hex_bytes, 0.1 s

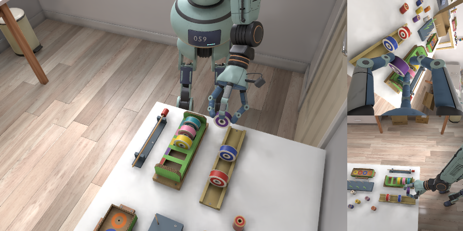R 109 627 525, -31 63 -71, -92 -38 6, 43, tips 0 -34 146, 17 10 143, -27 20 146. Camera 757, -5 76 65, 100 6 0

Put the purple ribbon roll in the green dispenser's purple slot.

8328E38BF7E5840807CDE800800800800800800800800800
